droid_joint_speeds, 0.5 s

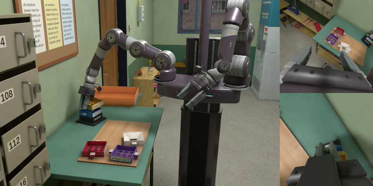R joints 91 68 -13 96 -132 -28 60, 134 -685 923, 35 -16 -92, -25 -97 7, 24. L joints -17 -11 42 131 -57 -36 -153, 336 -14 1110, 39 -64 -66, -82 -57 8, 94. Torso joints 806. Base. Camera 1483 212 1515, -89 -34 -30, -36 93 0

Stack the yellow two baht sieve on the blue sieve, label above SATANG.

[0.01, 0.07, -0.01, -0.13, -0.14, -0.11, -0.06, 1.00, 0.00, 0.00, 0.00, 0.00, 0.00, 0.00, 0.00, 0.00, 0.000, 0.000, 0.000, 0.000]
